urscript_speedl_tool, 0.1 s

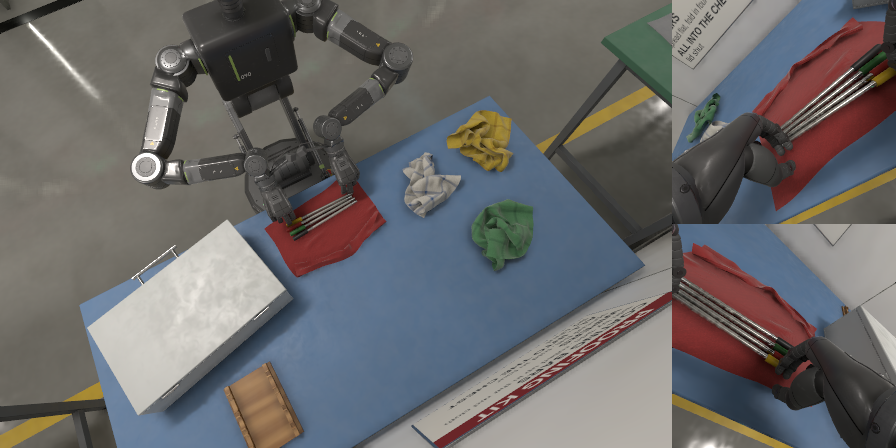R -234 1145 508, 0 100 0, 47 0 -89, 14, tips 15 32 125, 23 61 125, 6 62 126, -10 40 66, -21 39 60. L -49 1145 608, 1 100 0, -48 0 88, 14, tips 15 -32 124, 24 -61 125, 6 -61 125, -10 -40 66, -22 -39 59. Base. Camera 2019, -6 92 38, 100 6 0

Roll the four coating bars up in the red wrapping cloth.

speedl(in_tool([0.005, 0.030, 0.005, 0.00, 0.00, 0.00]), a=5) # right
rq_move(217) # right
set_thumb([0.000, 0.000, 0.000]) # right
set_index([0.000, 0.000, 0.000]) # right
set_middle([0.000, 0.000, 0.000]) # right
set_ring([0.000, 0.000, 0.000]) # right
set_little([0.000, 0.000, 0.000]) # right
speedl(in_tool([-0.008, 0.004, 0.003, 0.00, 0.00, 0.00]), a=5) # left
rq_move(218) # left
set_thumb([0.000, 0.000, 0.000]) # left
set_index([0.000, 0.000, 0.000]) # left
set_middle([0.000, 0.000, 0.000]) # left
set_ring([0.000, 0.000, 0.000]) # left
set_little([0.000, 0.000, 0.000]) # left
set_base([0.000, 0.000, 0.00])
